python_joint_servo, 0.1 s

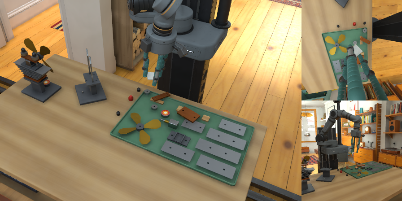R joints 67 -106 28 87 -30 85 71, 419 66 205, -2 -13 -99, -81 -58 9, 46. Torso joints 786. Base. Camera 1233 449 899, -67 -32 -67, -45 89 3
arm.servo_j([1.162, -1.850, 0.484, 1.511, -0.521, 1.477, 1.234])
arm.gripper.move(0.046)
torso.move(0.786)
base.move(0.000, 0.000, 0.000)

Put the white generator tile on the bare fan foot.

arm.servo_j([1.262, -1.783, 0.390, 1.597, -0.490, 1.442, 1.021])
arm.gripper.move(0.039)
